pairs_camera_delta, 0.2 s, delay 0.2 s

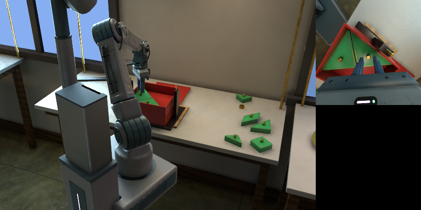R -85 -81 1742, 0 86 50, -39 -46 80, 28. Base. Camera 939, 0 -87 -50

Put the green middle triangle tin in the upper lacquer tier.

position x=+100 y=-31 z=-7 rotation rx=+0.0 ry=+0.1 rz=+0.1 | base forward=+0 left=+0 turn_left=+0.0
